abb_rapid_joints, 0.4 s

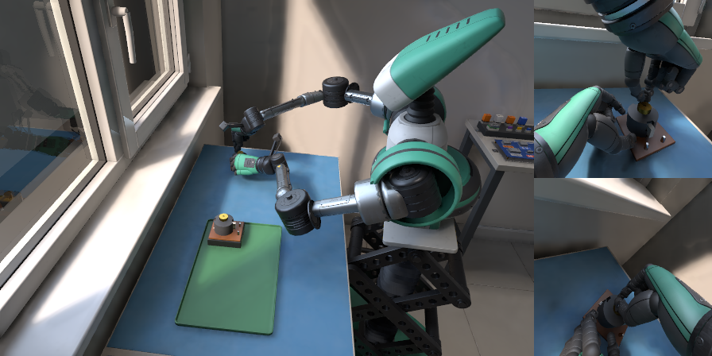R joints 90 35 -91 84 42 -90 103, 631 -217 66, 7 -4 -100, 63 -77 8, 0, tips 20 43 119, 16 57 127, 7 46 61, -10 43 54, -22 42 50. L joints 69 4 -90 74 -6 -54 133, 604 -182 26, 41 -60 -69, -91 -33 -25, 25, tips 16 -19 124, 15 -74 126, 6 -44 74, -10 -40 66, -21 -39 60. Torso joints 222. Base. Camera 194 963 835, 21 -79 -58, -96 -29 4
T_ROB_R: MoveAbsJ [89.6,35.0,-91.2,83.7,42.5,-90.0,103.1], vmax, fine, tool0;
T_ROB_R: g_MoveTo 0.0;
T_ROB_R: Set_thumb [20.2,42.6,118.9];
T_ROB_R: Set_index [15.6,57.0,127.0];
T_ROB_R: Set_middle [6.8,45.7,60.6];
T_ROB_R: Set_ring [-10.4,43.4,54.4];
T_ROB_R: Set_little [-22.2,42.4,49.8];
T_ROB_L: MoveAbsJ [68.9,3.6,-89.6,73.6,-6.1,-53.6,132.5], vmax, fine, tool0;
T_ROB_L: g_MoveTo 24.8;
T_ROB_L: Set_thumb [16.4,-19.0,124.3];
T_ROB_L: Set_index [15.3,-74.1,125.5];
T_ROB_L: Set_middle [6.5,-43.6,74.0];
T_ROB_L: Set_ring [-9.9,-40.2,66.2];
T_ROB_L: Set_little [-21.0,-38.8,59.6];
Set_torso [221.9];
Set_base [0.0,0.0,0.0];

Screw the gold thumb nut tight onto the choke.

T_ROB_R: MoveAbsJ [89.5,35.0,-91.3,83.4,42.5,-89.9,103.0], vmax, fine, tool0;
T_ROB_R: Set_thumb [16.1,39.5,121.8];
T_ROB_R: Set_index [14.8,53.8,125.7];
T_ROB_R: Set_middle [6.8,44.2,66.2];
T_ROB_R: Set_ring [-10.3,41.8,59.4];
T_ROB_R: Set_little [-20.9,40.5,53.7];
T_ROB_L: MoveAbsJ [68.4,3.1,-90.3,72.5,-6.8,-53.4,132.7], vmax, fine, tool0;
T_ROB_L: g_MoveTo 36.2;
T_ROB_L: Set_thumb [1.4,-8.1,123.3];
T_ROB_L: Set_middle [6.5,-43.9,73.7];
T_ROB_L: Set_ring [-10.0,-40.2,65.3];
T_ROB_L: Set_little [-20.7,-38.7,59.6];
Set_base [0.1,0.0,0.0];
